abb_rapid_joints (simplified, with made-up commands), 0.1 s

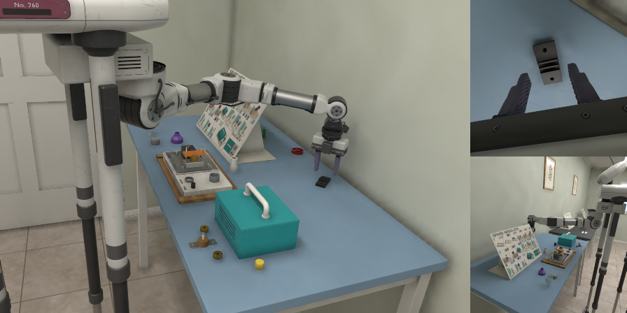R joints -27 88 94 70 91 85 107, 862 -91 891, 0 1 -100, 49 -87 0, 54. Torso joints 678. Base. Camera -107 -986 1490, 50 76 -41, 85 -52 7
MoveAbsJ [-26.7,88.1,94.2,70.3,90.9,85.5,106.8], v10, fine, tool0;
g_MoveTo 53.8;
Set_torso [678.3];
Set_base [0.0,0.0,0.0];

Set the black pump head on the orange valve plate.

MoveAbsJ [-26.6,87.6,94.6,70.0,91.2,84.9,106.8], v20, fine, tool0;
